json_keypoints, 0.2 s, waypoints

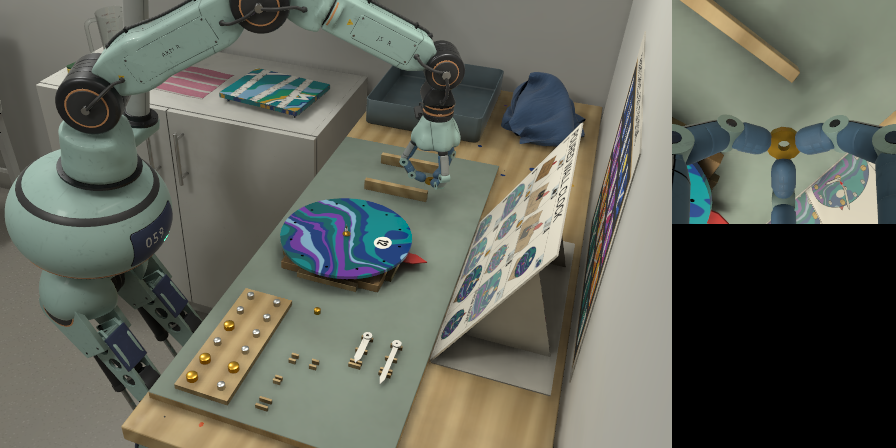R 583 227 87, 1 0 -100, 99 12 1, 19, tips 0 -19 132, 16 9 132, -14 8 132. Base. Camera 820 -978 836, -28 77 -58, 93 36 2
{"arm": {"points": [581.6, 226.0, 206.8, 563.8, 224.1, 86.6, 602.8, 229.0, 87.1], "thumb": [0.0, -18.8, 132.4], "index": [15.6, 8.8, 132.4], "middle": [-14.3, 7.9, 132.3]}, "base": [0.0, 0.0, 0.000]}

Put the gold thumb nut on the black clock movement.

{"arm": {"points": [570.4, 205.9, 209.2, 560.3, 201.7, 89.0, 582.8, 211.1, 89.3], "thumb": [0.0, -16.2, 130.3], "index": [10.6, 6.3, 129.6], "middle": [-9.8, 5.4, 129.7]}}
